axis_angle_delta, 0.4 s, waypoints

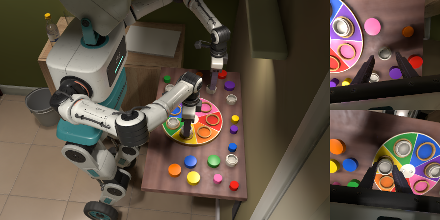R 440 -90 62, 0 0 -100, -11 99 0, 45. L 506 196 58, 0 0 -100, -12 99 0, 64. Base. Camera 527 -854 1094, -14 62 -77, 97 22 0

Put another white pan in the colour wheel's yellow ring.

right position: 0.0 0.0 -1.9; rotation: 0.48 0.44 -0.76 0.7; gripper: 3.7
left position: -0.1 0.0 -2.9; rotation: 0.26 -0.97 0.02 0.4
base: 0.0 0.0 0.0
